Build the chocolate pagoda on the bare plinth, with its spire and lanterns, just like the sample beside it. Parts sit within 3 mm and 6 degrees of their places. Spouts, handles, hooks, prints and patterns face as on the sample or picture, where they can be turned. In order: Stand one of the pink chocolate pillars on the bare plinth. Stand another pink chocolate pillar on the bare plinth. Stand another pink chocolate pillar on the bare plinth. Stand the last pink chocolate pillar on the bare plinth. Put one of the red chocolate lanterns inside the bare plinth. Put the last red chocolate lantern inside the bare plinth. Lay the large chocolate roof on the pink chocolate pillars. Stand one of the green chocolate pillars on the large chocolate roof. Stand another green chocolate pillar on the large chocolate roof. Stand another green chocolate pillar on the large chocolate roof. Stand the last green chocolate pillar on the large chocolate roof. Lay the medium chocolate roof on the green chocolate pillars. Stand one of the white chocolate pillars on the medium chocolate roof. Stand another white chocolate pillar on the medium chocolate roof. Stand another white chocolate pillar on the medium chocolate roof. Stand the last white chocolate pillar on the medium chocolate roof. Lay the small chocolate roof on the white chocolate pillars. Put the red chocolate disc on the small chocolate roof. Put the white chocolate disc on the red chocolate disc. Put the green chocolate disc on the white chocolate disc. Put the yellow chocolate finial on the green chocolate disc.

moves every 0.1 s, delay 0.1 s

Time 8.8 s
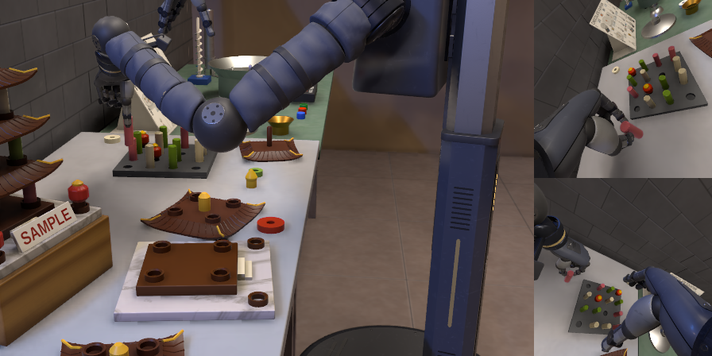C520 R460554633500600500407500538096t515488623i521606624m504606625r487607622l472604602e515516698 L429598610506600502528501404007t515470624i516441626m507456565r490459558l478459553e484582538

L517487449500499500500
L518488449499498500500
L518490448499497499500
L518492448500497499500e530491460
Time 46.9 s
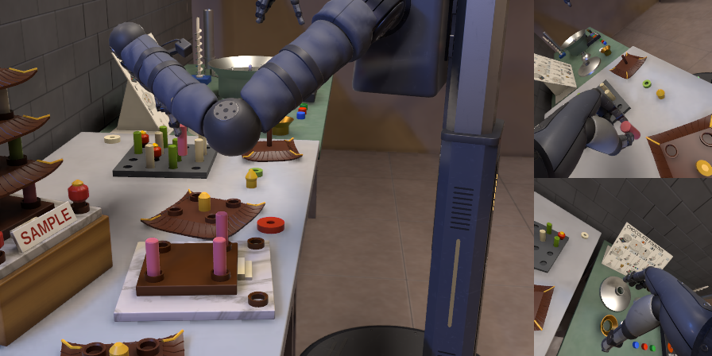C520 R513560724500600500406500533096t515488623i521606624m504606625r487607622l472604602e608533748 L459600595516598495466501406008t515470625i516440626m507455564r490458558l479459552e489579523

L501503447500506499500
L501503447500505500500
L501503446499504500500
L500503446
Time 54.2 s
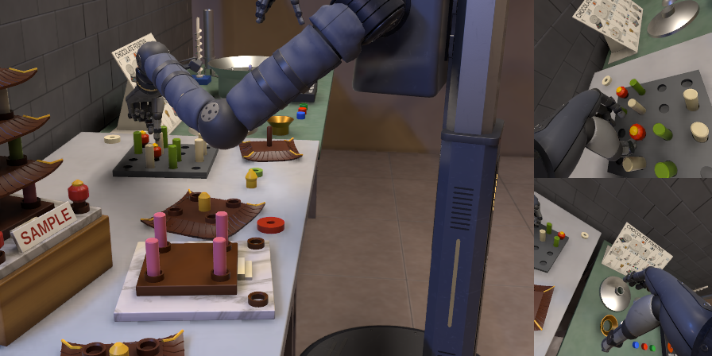C520 R513560724500600500406500533096t515488623i521606624m504606625r487607622l472604602e608533748 L436618650502600501541500409026t515482625i515425626m506457574r490460566l478461560e484588561

L500519500
L500515499
L500511499
L500506500
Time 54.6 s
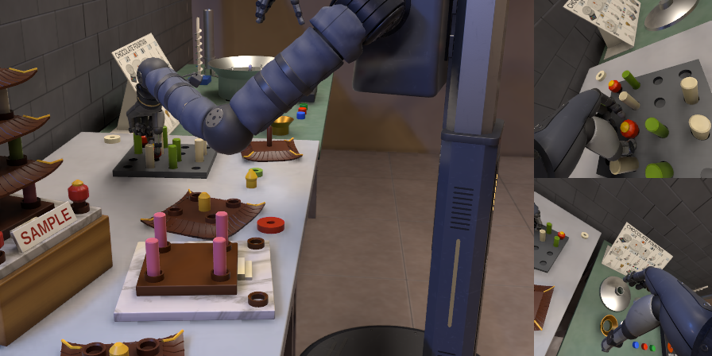C520 R513560724500600500406500533096t515488623i521606624m504606625r487607622l472604602e608533748 L436626650502600501541500409026t515482625i515425626m506457574r490460566l478461560e486591561

hold
hold
hold
Lt500494500i500506500
hold
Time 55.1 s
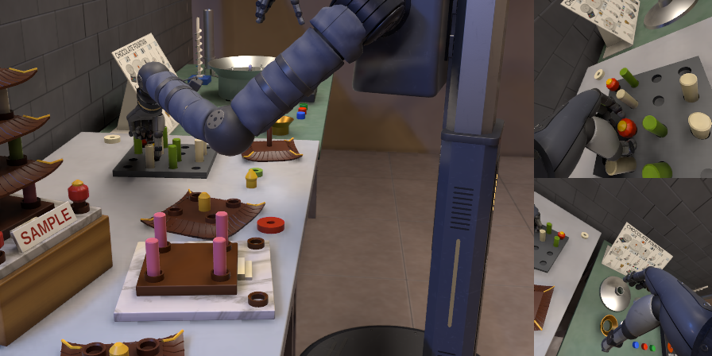C520 R513560724500600500406500533096t515488623i521606624m504606625r487607622l472604602e608533748 L436628650502600501541500409026t515482625i515425626m506457574r490460566l478461560e486591562

Li500506500
Lt500495500i500507500
Lt500496500i500507500
Lt500499499i500503499
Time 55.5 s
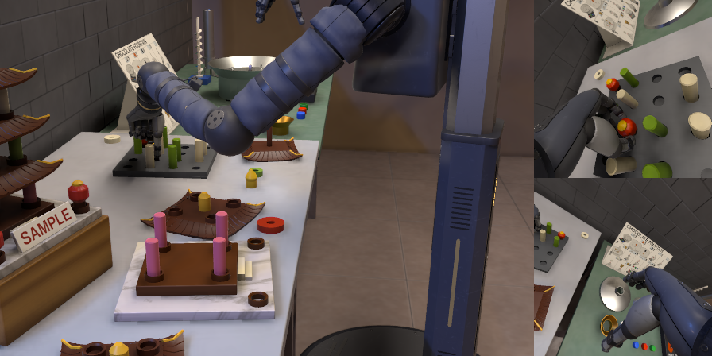C520 R513560724500600500406500533096t515488623i521606624m504606625r487607622l472604602e608533748 L436628650502600501541500409016t515476625i516432626m506457574r490460566l478461560e486591562

Lt500495499i500506498r500500499l501500499
Lt501492498i501508497m500500497r500500497l501500497
L500497500
L500492500t501491498m500500497r500500497l501500497
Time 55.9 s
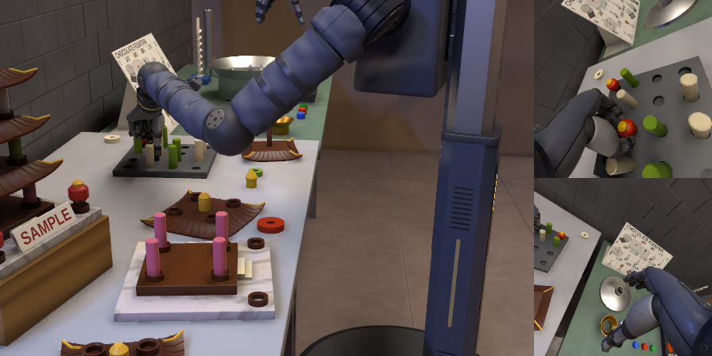C520 R513560724500600500406500533096t515488623i521606624m504606625r487607622l472604602e608533748 L436628650502600501541500409015t515476624i515434625m506457574r490460566l479461559e486591562

L500485500m500500497r500500497l501499497
L500481499t500492499m500500497
L501474496m500500497r500500497l500500498
L504467491500499500500m500500497r500500497l500499498
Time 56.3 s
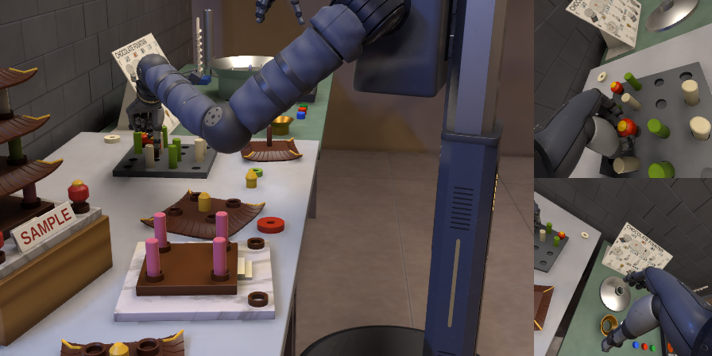C520 R513560724500600500406500533096t515488623i521606624m504606625r487607622l472604602e608533748 L436622650501600501541500409014t515475624i515434625m506457569r490460561l479460555e485590561

L507462482
L510462471500499500500t501492498m500499498r500499498
L513465462
L515470457
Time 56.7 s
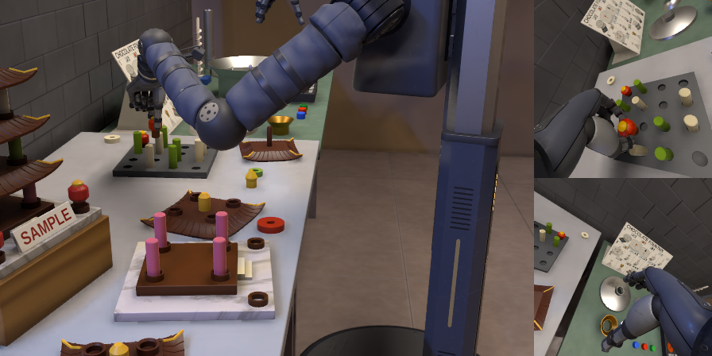C520 R513560724500600500406500533096t515488623i521606624m504606625r487607622l472604602e608533748 L438607643501600501542501409015t515475625i515434625m506456566r490460559l479459553e483587555

L516474454
L517477453m500500499r499499499l500499499
L517479452
L517482451
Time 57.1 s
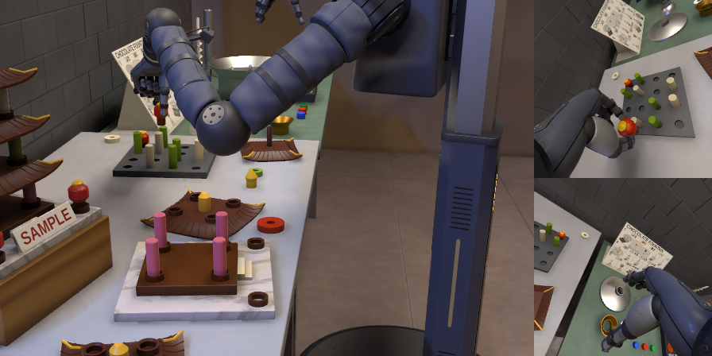C520 R513560724500600500406500533096t515488623i521606624m504606625r487607622l472604602e608533748 L445595624501600502542501409015t515475624i515434625m506456565r490459558l479459552e485584538

L517485450
L518487450
L518488449500499499500
L518490449
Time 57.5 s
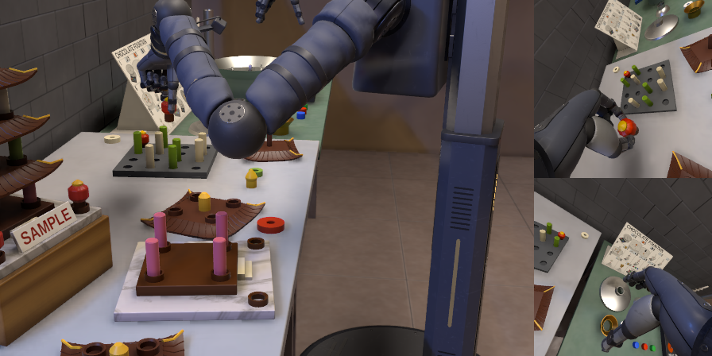C520 R513560724500600500406500533096t515488623i521606624m504606625r487607622l472604602e608533748 L453588603501600501542501409015t515475624i515434625m506456564r490458557l478458552e493578518

L517492451499499499500
L516494456499498499500e536473459
L514495462e534482470
L512497467500499499500e532498481
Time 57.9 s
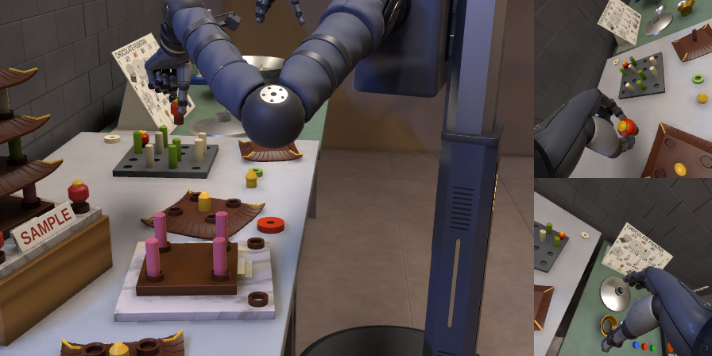C520 R513559723500600500406500533096t515488623i521606624m504606625r487607622l472604602e608533748 L460585583501600501544501410015t515475624i515434625m506456564r490458557l478458552e507567498

L511497467500498500500e531514492
L512498463500497500500
L515499458499496499500
L517501452499495499500
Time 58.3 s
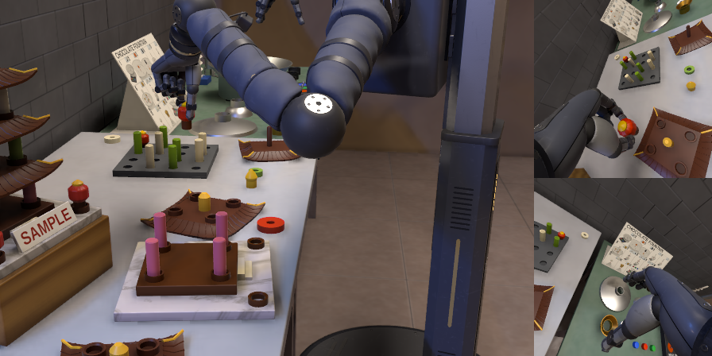C520 R513560724500600500406500533096t515488623i521606624m504606625r487607622l472604602e608533748 L466583568501600502547501412015t515475624i515434625m506456564r490458557l478458552e522572493

L518503449499495500500
L519505448500494500500
L519506448500494499500
L519508449499493499500e541506502
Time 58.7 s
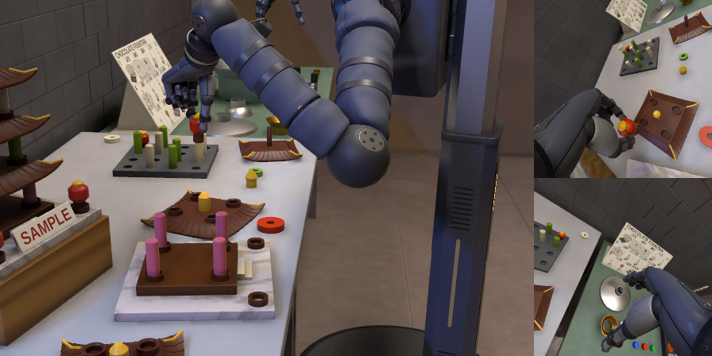C520 R513559724500600500406500533096t515488623i521606624m504606625r487607622l472604602e608533748 L473584547500600502554501416015t515475624i515434625m506456564r490458557l478458552e539584497

L518510449499493499500e545494496
L518511449499493499500e543492498
L518513449500493499500e536499505
L518516451500492499500
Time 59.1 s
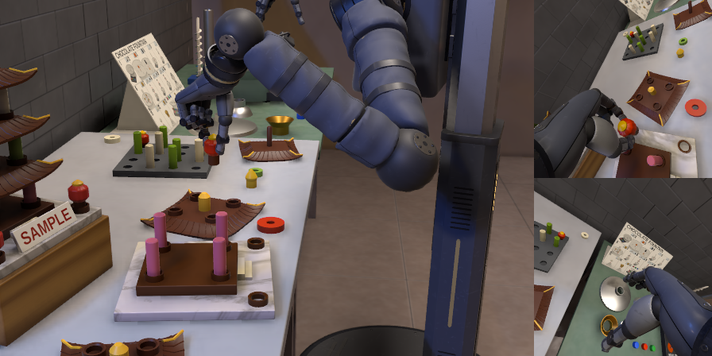C520 R513559724500600500406500533096t515488623i521606624m504606625r487607622l472604602e608533748 L480587528501600502561501421015t515475624i515434625m506456564r490458557l478458552e557584497

L518518452499493500500
L518520452499493500500
L518523454500494500500
L517526455500494499500
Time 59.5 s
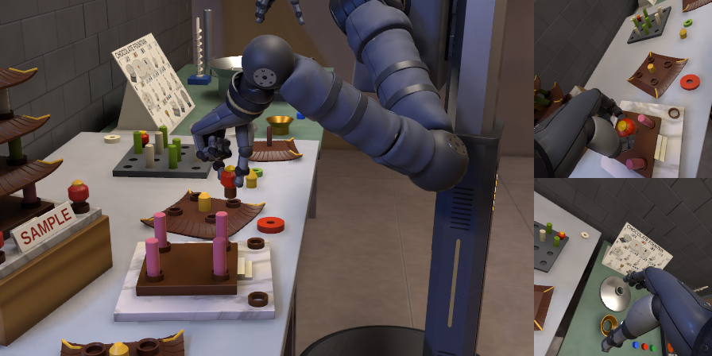C520 R513560724500600500406500533096t515488623i521606624m504606625r487607622l472604602e608533748 L488594507501600502569501427015t515475624i515434625m506456564r490458557l478458552e569586502

L516528458499495499500
L515531461499496500500
L512532468
L509530476499499500500
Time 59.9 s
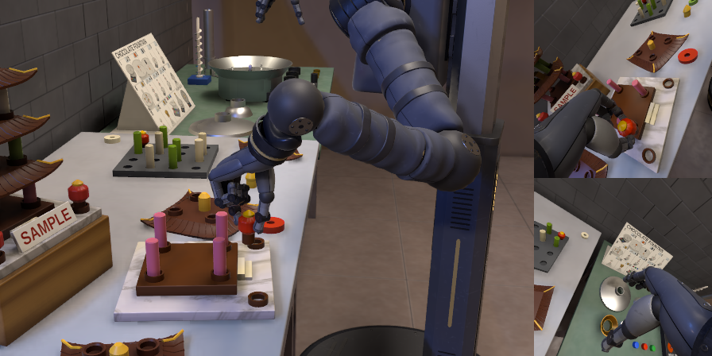C520 R513559724500600500406500533096t515488623i521606624m504606625r487607622l472604602e608533748 L496607487501600502575501434015t515475624i515434625m506456564r490458557l478458552e574587505

L506525485
L503519493
L501512498
L500505500500499500500
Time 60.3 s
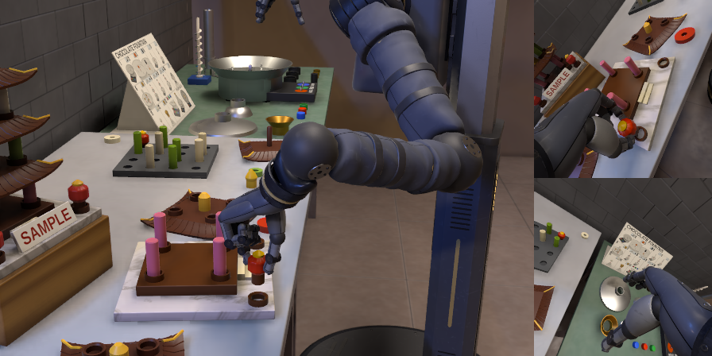C520 R513559724500600500406500533096t515488623i521606624m504606625r487607622l472604602e608533748 L499618479501600501575500434015t515475624i515434625m506456564r490458557l478458552e575589506

hold
L500499500500500500500
hold
L500500500
L499502500
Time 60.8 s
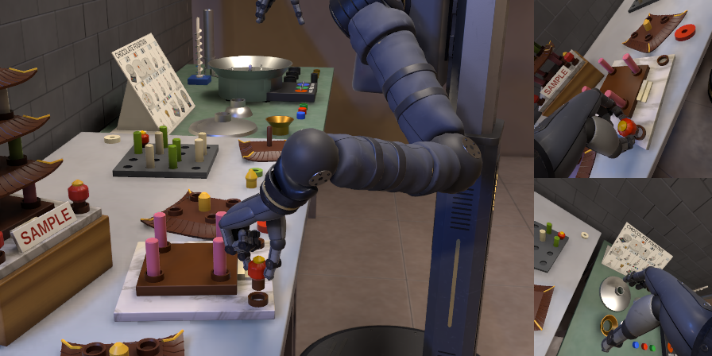C520 R513559724500600500406500533096t515488623i521606624m504606625r487607622l472604602e608533748 L499619479501600501576500435015t515475624i515434625m506456564r490458557l478458552e575589506

L499505500
L499507500500500499500
L500508500
L500508500
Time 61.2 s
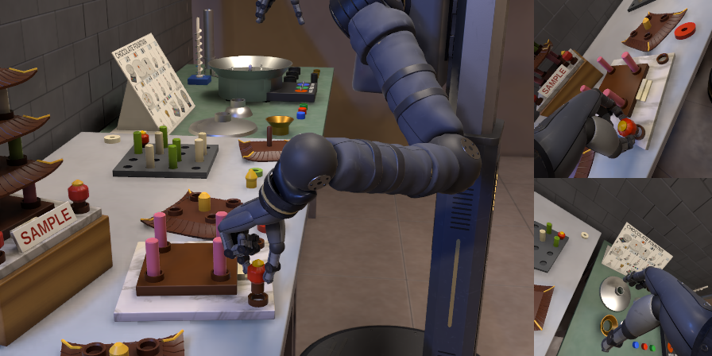C520 R513559724500600500406500533096t515488623i521606624m504606625r487607622l472604602e608533748 L499621479502600502576500435015t515475624i515434625m506456564r490458557l478458552e574589507

L500508500
L500507500
L500505500
hold
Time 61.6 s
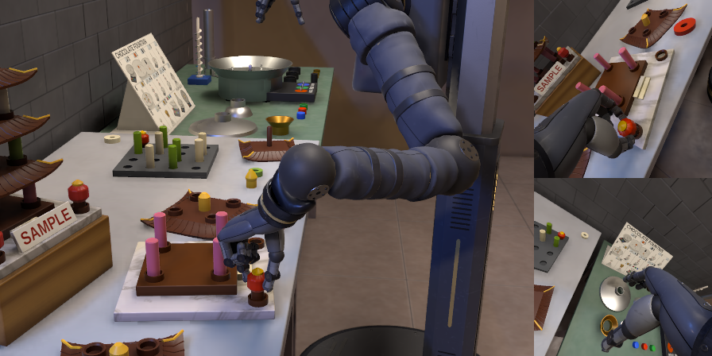C520 R513559724500600500406500533096t515488623i521606624m504606625r487607622l472604602e608533748 L499625479502600502576500435015t515475624i515434625m506456564r490458557l478458552e574590507

hold
hold
L500500500t500496499i500503499
Lt500499500i500501500
Lt500502500i500499500
